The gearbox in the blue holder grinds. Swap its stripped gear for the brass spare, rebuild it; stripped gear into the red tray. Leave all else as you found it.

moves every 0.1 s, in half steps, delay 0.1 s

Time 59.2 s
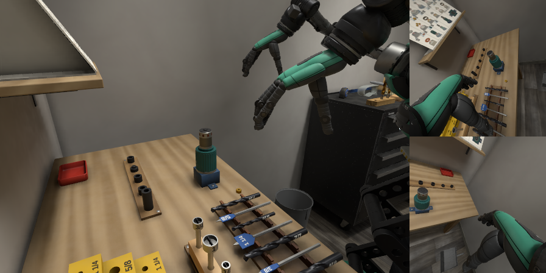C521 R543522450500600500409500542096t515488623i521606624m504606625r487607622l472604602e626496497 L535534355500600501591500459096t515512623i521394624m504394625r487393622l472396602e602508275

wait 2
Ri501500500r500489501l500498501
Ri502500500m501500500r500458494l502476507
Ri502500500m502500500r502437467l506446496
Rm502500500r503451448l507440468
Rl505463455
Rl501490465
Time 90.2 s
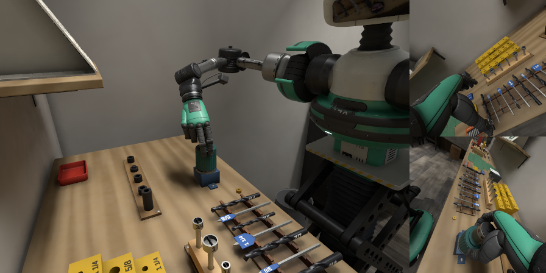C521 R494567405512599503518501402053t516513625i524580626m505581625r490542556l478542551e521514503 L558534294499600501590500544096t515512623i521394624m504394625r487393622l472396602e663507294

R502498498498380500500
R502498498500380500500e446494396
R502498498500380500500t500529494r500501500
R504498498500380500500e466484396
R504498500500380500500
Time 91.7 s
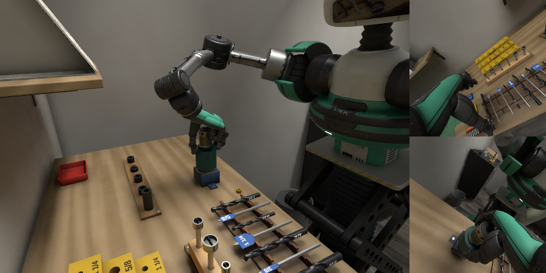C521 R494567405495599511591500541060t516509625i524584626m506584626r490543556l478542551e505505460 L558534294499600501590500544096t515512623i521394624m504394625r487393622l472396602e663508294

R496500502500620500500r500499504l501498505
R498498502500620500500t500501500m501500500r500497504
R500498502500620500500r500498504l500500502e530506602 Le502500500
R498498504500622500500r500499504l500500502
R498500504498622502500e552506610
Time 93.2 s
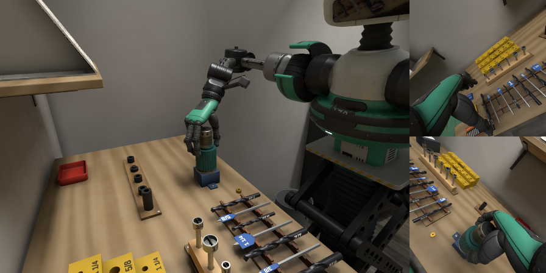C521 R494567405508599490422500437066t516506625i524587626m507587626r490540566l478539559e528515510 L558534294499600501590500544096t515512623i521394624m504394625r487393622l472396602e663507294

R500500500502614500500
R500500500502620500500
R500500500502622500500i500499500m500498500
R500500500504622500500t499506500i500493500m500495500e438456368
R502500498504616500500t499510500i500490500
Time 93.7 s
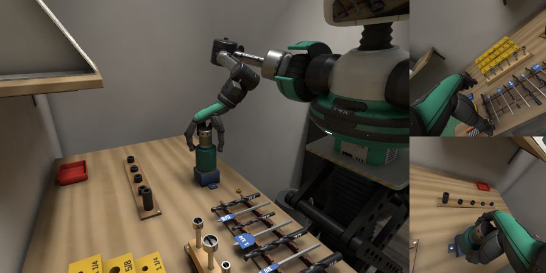C521 R494567405496599486405501532065t516506625i524586626m507586626r490540566l478539559e514506491 L558534294500600501590500544096t515512623i521394624m504394625r487393622l472396602e663507294

R502498498504578500500i500496500m500495500
R504500500504534500500t500496500m500495500
R502500502t502506499i499494499m500495499r500500499
Rt502518497i499488498m499490497r500500497l501500498
Rt502529495i498485498m499486496
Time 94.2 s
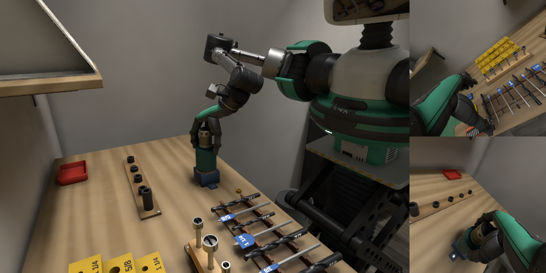C521 R494567405491599491429500570055t515511625i524580625m507582626r490540566l478539559e508503474 L558535294500600501590500544096t515512623i521394624m504394625r487393622l472396602e663507294

R502500500502480498500r500500497l501501497e507492516
R500500502500436498500t501529494i498483497m500484496r500500497
R500500502500398500500r500500497l501500498
R500498502498382500500r500500497l500500498e554532624
R500498502498380500500
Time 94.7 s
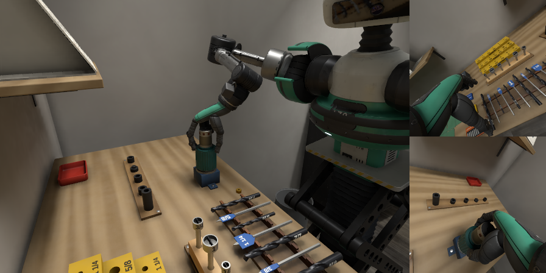C521 R494567405496599489404500529053t515512624i524580625m506581625r490540561l479540555e511504484 L558534294499600501590500544096t515512623i521394624m504394625r487393622l472396602e662508294

R502498500498382500500t501529494i499484498m500485497r500501497l500500498
R502498500500386502500
R500498500498392500500r500501498l500501498
R500500500498396500500
R500498500498400500500i498483497m500484496r500501498e513508513
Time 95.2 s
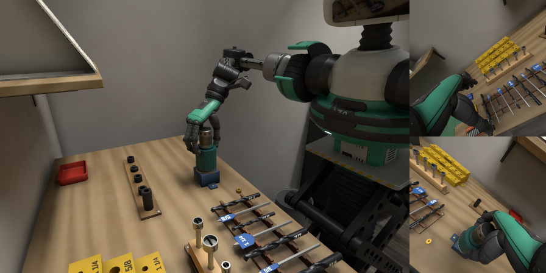C521 R494567405508599491422501437053t515513624i525580625m506581625r490541558l478540552e526515508 L558534294499600501590500544096t515512623i521394624m504394625r487393622l472396602e663508294

R500498498498402500500
R500498498498402498500t501527494r499501499l500501499
R500498498498400500500
R500498498498396500500
R500498498500388500500
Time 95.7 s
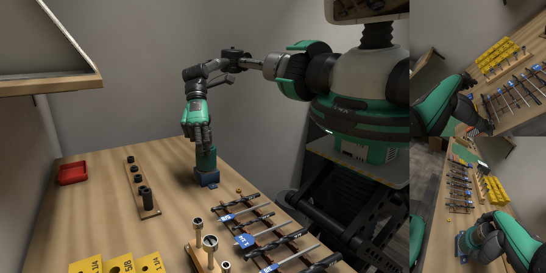C521 R494567405512599500497500400053t514512624i524579625m507581625r490542556l478542551e524515506 L558535294500600501590500544096t515512623i521394624m504394625r487393622l472396602e663507294

R500498498500382500500t502528495i498485498m499485497r500501500
R500498498500380500500e441488404
R500498498498382500500
R500498498500380500500t502527495m500486497
R502498500500380500500t501526496i499486498e466486400
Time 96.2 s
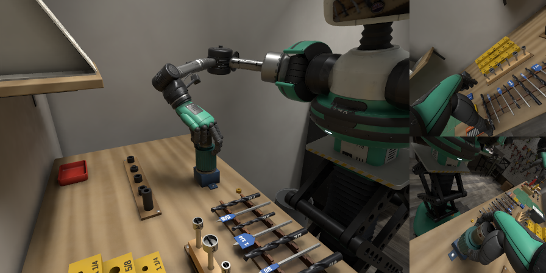C521 R494567405507599509583500444053t515512624i524579625m506580625r490543556l478542551e510513485 L558534294499600501590500544096t515512623i521394624m504394625r487393622l472396602e663507294

R502498500500380502500m500487497
R502498500500380502500t500526496e484484415
R502498500502380502500e492472424
R502498500502390502500t500519498i499490499m500491498e503444436
R500498500502430502500t500505500i500497500m500497500
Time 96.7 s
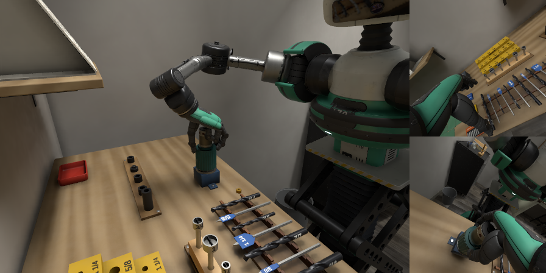C521 R494567405495599510590500543053t515511624i524579625m506580625r490543556l478542551e504510463 L558534294499600500590500544096t515512623i521394624m504394625r487393622l472396602e663508294

R500498500502470502500t500499500i500501500m500501500
R498500500500494502500i500501500m500501500
R498500500500512502500t499499500i500502500m500502500
R498500500500554502500t499498500i500502500m500502500e501498518
R498500500500594500500t499495500i499506500m500506500r500499502l500499501
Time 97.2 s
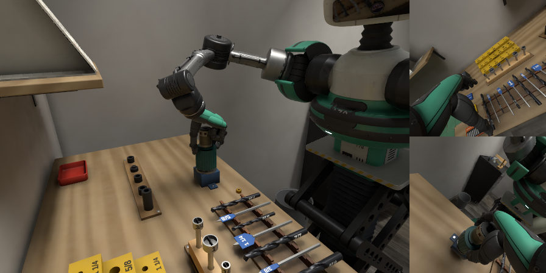C521 R494567405493599510582500557059t516509625i525582626m506583626r490543556l478542551e505505459 L558534294499600501590500544096t515512623i521394624m504394625r487393622l472396602e663507294

R496498500500616500500m500505500r500497503l501498503
R496500502500620500500t500498500r500497504l501498505e510508575
R498500502500620500500r500499506l500500504
R498500502500620500500t500501500l500500503e530502600 Le498500500
R498498502500620500500r500500502
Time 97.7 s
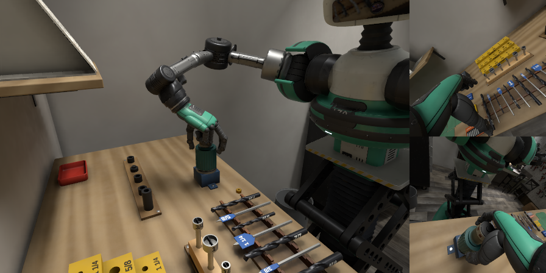C521 R494567405505599512593500462068t515505625i524588626m506588626r490540562l478540556e507506473 L558534294499600501590500544096t515512623i521394624m504394625r487393622l472396602e663507294

R498498504500620500500r500500502l501500502e550506609
R500498504498620500500m500499500r500500502
R502500504498618502500r500500502
R502500502498614502500l500500501
R502498502500608502500r500500501l500499501
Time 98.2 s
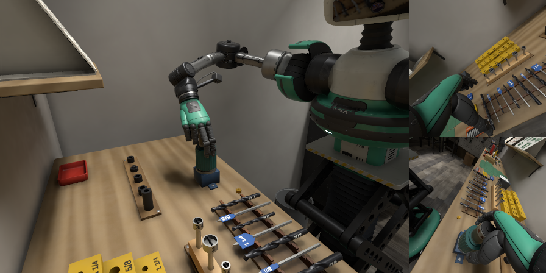C521 R494567406512599503515501401067t515506625i524588626m506587626r490540565l479540558e519509499 L558534294500600501590500544096t515512623i521394624m504394625r487393622l472396602e663507294

R502498500500602500500e540532549
R502500500498598500500
R502502500500596500500
R502498500500598500500
R502498500500600500500e479494482
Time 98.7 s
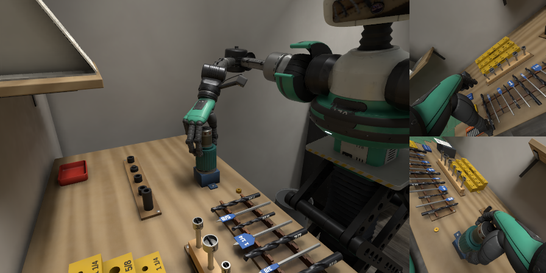C521 R494567405510599492434501425067t515506625i524588625m506587626r490540566l478539559e528515510 L558534294499600501590500544096t515512623i521394624m504394625r487393622l472396602e663507294

R500500500500606502500
R500502502502614500500
R500498500502620500500
R500498500502622500500t500501500i500498500m500498500e429446377
R500500500504620500500t500507500i500493500m500495500e440450366 Le500496500
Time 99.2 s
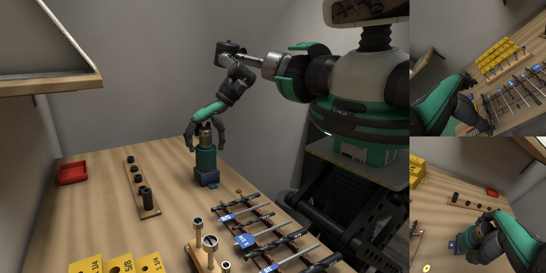C521 R494567405499599486401501511067t515506625i524588625m506587626r490540566l478539559e518509497 L558534294499600501590500544096t515512623i521394624m504394625r487393622l472396602e662508294

R502500500504616500500t500510500i500490500
R504502500504578500500t500504500i500495500m500495500
R502498498504536500500t500498500i499500500m500494500
Rt501507500i499495500m500495499r500500499
Rt502520498i499489499m500491498r500500497l501501498
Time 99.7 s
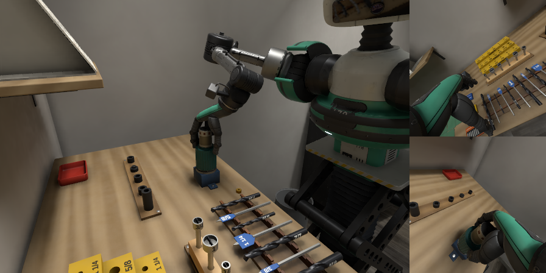C521 R494567405491599491429500570057t514510625i524582626m506582626r490540566l478539559e508502474 L558535294500600501590500544096t515512623i521394624m504394625r487393622l472396602e663508294

Rt503531494i499485498m500486496
R500500500500480500500t502529494r500500497l501501497
R498500502500438500500t502530494i498483497m499484496r500500497e520500559
R498498502500402500500t502529494r500500497l500500498
R500498502500388500500m500485496r500500497l500500498
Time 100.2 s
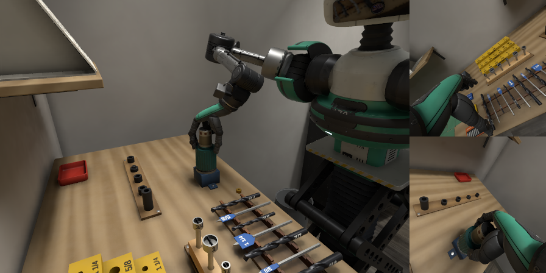C521 R494567405494599489413500549053t515513625i524580625m506581626r490540562l479540556e509502478 L558535294499600501590500544096t515512623i521394624m504394625r487393622l472396602e663508294

R500500502498386500500
R500500500498386500500r500501497l500501498e568552609
R500498500498388500500
R500498500498392500500
R500498498498398500500t501530494r500501498l500501498
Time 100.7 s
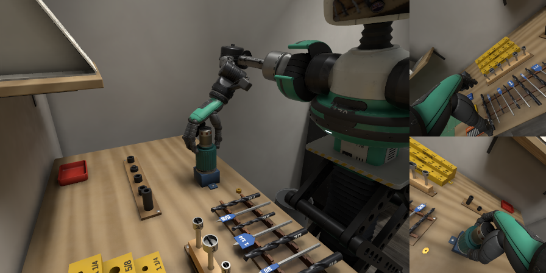C521 R494567405506599490411500455053t515513625i524580625m506581625r490541558l478541553e523512505 L558534294499600501590500544096t515512623i521394624m504394625r487393622l472396602e663507294

R500498498498402500500
R500498498498404500500
R500498498498404500500r500502499e483490483 Le500502500
R500498498498402500500
R500498498500398500500
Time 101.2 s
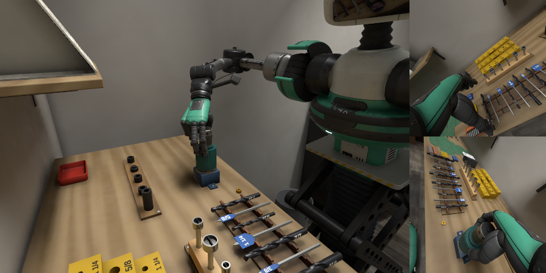C521 R494567405512599497475500403053t514513625i524580625m506581625r490543556l478542551e526515508 L558534294499600501590500544096t515512623i521394624m504394625r487393622l472396602e663507294

R500498498500392500500
R502498498498388500500e442486422
R502498498498386500500
R502498498498384500500
R502498498500384500500e454492401
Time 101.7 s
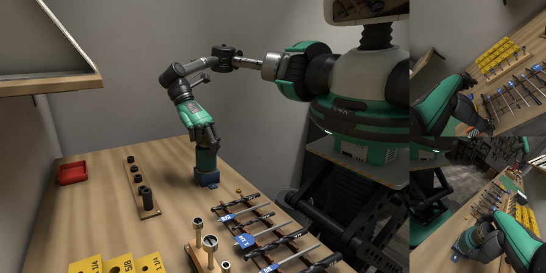C521 R494567405509599508564500423053t514513625i524580625m506581625r490543556l478542551e513512492 L558534294499600501590500544096t515512623i521394624m504394625r487393622l472396602e663507294

R502494498500406500500
R502486500502448500500
R502478502500482500500
R502474504
R500480502
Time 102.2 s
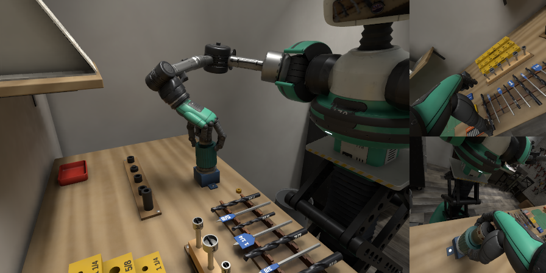C521 R494564405504599511594500467053t514513625i524580625m506581625r490543556l478542551e507511476 L558534294499600501590500544096t515512623i521394624m504394625r487393622l472396602e663507294

R500486500
hold
hold
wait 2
R500494502
R500478500t502529494i498484498m500486497
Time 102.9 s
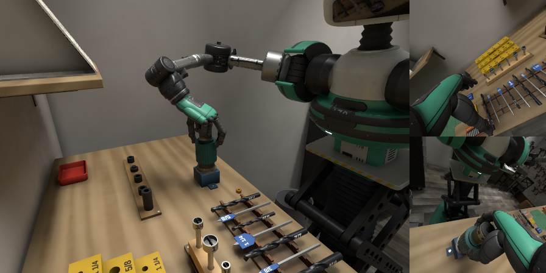C521 R494562405504599511594500467053t514513625i524580625m506581625r490543556l478542551e507510476 L558534294499600501590500544096t515512623i521394624m504394625r487393622l472396602e663507294

R500460500e502484498
R500440500500502500500e504474498
R498432504502508500500e508476505
R495432518500528500500e514482529
R489446537500546500500e527490560
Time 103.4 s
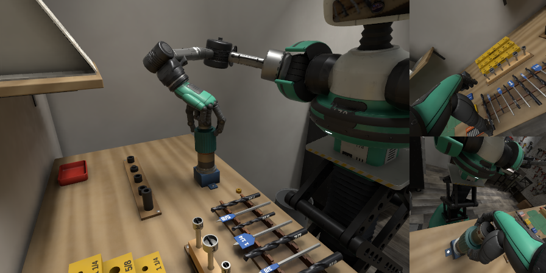C521 R493551405504599511594500465053t514513625i524580626m506581626r490543556l478542551e508506477 L558534294499600501590500544096t515512623i521394624m504394625r487393622l472396602e663507294

R482474558500558500500e534504580
R479508570500560500500e541518587
R479534570500560500500
R481546564500558500500
R482554558500558498500
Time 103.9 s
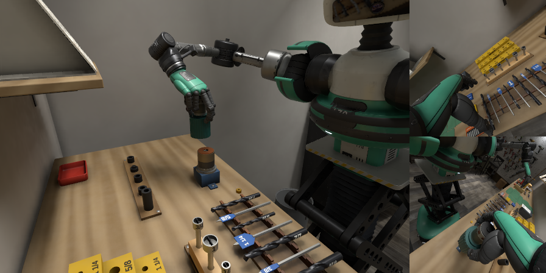C521 R489548419509599508567500426053t514513625i524580626m506581626r490543556l478542551e516508495 L558534294499600501590500544096t515512623i521394624m504394625r487393622l472396602e663507294

R484558551500558500500
R485562545500558500500
R489568539500558500500
R492570531500558500500
R496570520500554500500
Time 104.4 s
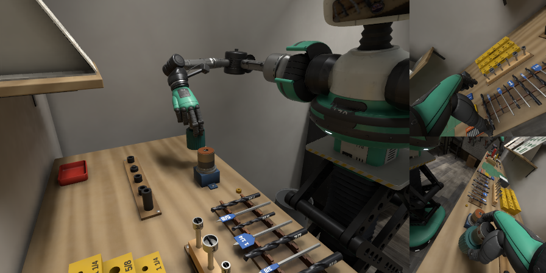C521 R485564431512599502522500403053t514513625i524580626m506581626r490543556l478542551e530518511 L558534294499600501590500544096t515512623i521394624m504394625r487393622l472396602e663507294

R497558510500538502500
R500546504500520502500
R500530500
R500520500
R500510500500500500500
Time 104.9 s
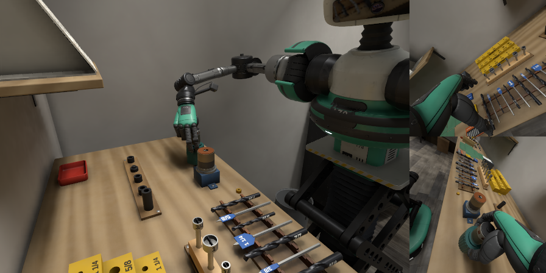C521 R485578434512599499494500400053t514513625i524580626m506581626r490543556l478542551e537523517 L558534294499600501590500544096t515512623i521394624m504394625r487393622l472396602e663507294

hold
hold
R500498500500498500500t502521497i499488499m500489498
Rt501507500i500496500m500496500
Rt500499500i500501500m500501500
Rt500499500m500501500
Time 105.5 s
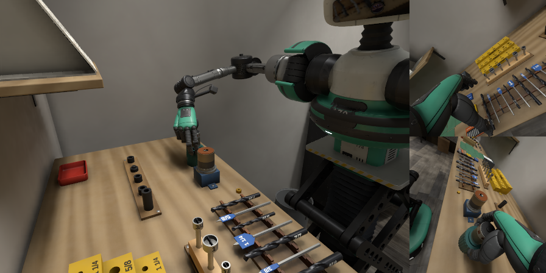C521 R485580434512599499494500400054t515512625i524581626m506581626r490543556l478542551e536523516 L558534294499600501590500544096t515512623i521394624m504394625r487393622l472396602e663507294

Rt500499500i500502500m500502500
R502496500t500498500i500502500m500502500
R502484500500498500500t500494500i500505500m500505500r500499501l500499501
R500466500t500493500i499507500m500507500r500499502l500500503
R500442500m500505500r500498506l500499504
R500428500t501498499m500502499r500499504l501497504
